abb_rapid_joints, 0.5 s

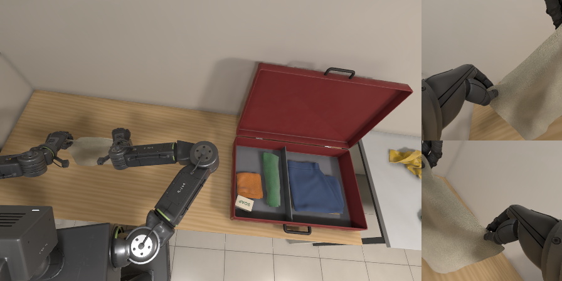R joints 101 46 -106 133 34 -71 91, 497 -93 1088, 30 5 -95, 94 17 31, 0, tips 13 32 105, 19 43 106, 3 41 106, -11 38 103, -23 40 92. L joints 101 49 -106 133 34 -70 89, 498 104 1087, 30 -6 -95, -94 17 -30, 0, tips 15 -39 101, 13 -51 105, 3 -48 105, -11 -44 102, -23 -45 92. Torso joints 787. Base. Camera 37 -314 1965, 43 -17 -89, -14 -98 12
T_ROB_R: MoveAbsJ [101.3,46.4,-106.5,132.6,33.5,-71.2,90.9], vmax, fine, tool0;
T_ROB_R: g_MoveTo 0.0;
T_ROB_R: Set_thumb [13.3,32.3,105.2];
T_ROB_R: Set_index [18.7,43.3,105.9];
T_ROB_R: Set_middle [2.6,41.2,106.0];
T_ROB_R: Set_ring [-10.9,38.3,102.6];
T_ROB_R: Set_little [-23.1,40.1,92.0];
T_ROB_L: MoveAbsJ [101.0,48.7,-106.4,132.9,33.6,-69.8,89.3], vmax, fine, tool0;
T_ROB_L: g_MoveTo 0.0;
T_ROB_L: Set_thumb [15.2,-38.6,101.3];
T_ROB_L: Set_index [13.4,-51.0,105.4];
T_ROB_L: Set_middle [3.1,-48.1,104.7];
T_ROB_L: Set_ring [-10.6,-43.5,102.0];
T_ROB_L: Set_little [-22.9,-45.2,91.6];
Set_torso [787.0];
Set_base [0.0,0.0,0.0];

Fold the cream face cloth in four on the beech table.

T_ROB_R: MoveAbsJ [101.3,47.8,-106.7,133.2,33.1,-70.5,90.7], vmax, fine, tool0;
T_ROB_R: g_MoveTo 0.4;
T_ROB_R: Set_thumb [17.6,66.9,85.8];
T_ROB_R: Set_index [15.2,22.2,95.3];
T_ROB_R: Set_middle [4.4,30.7,100.1];
T_ROB_R: Set_ring [-10.8,38.2,102.5];
T_ROB_L: MoveAbsJ [101.0,47.3,-106.2,132.9,33.3,-71.2,90.0], vmax, fine, tool0;
T_ROB_L: Set_thumb [16.8,-60.2,88.7];
T_ROB_L: Set_index [16.3,-32.4,98.0];
T_ROB_L: Set_middle [3.9,-40.3,100.9];
T_ROB_L: Set_ring [-10.6,-43.9,102.0];
Set_base [-5.0,-30.3,-1.7];
